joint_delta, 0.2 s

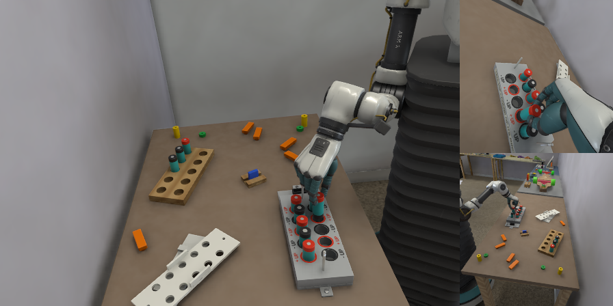R joints 5 2 112 -7 -81 14, 454 -268 101, 0 0 -100, 97 -26 0, 9, tips 16 31 124, 16 66 125, 6 45 63, -10 43 56, -22 42 51. Torso joints 411. Base. Camera 1097 -84 667, -70 -45 -55, -48 87 -10

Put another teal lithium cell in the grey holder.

R493497495497518496491t501513496i502486496m500500500r500500500l500500500 B500500500
